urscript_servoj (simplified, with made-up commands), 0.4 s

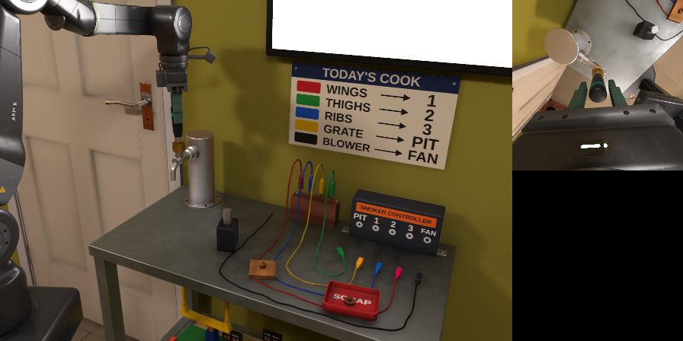R joints 26 28 67 0 84 47, 493 -283 280, 0 0 -100, -96 -29 0, 40. Torso joints 385. Camera -612 -515 596, 92 3 -38, 4 -100 1
servoj([0.4531, 0.4896, 1.1764, 0.0027, 1.4729, 0.8193])
rq_move(163)
set_torso([0.385])

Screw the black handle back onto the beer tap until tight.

servoj([0.4539, 0.4895, 1.1765, 0.0050, 1.4741, -0.0862])
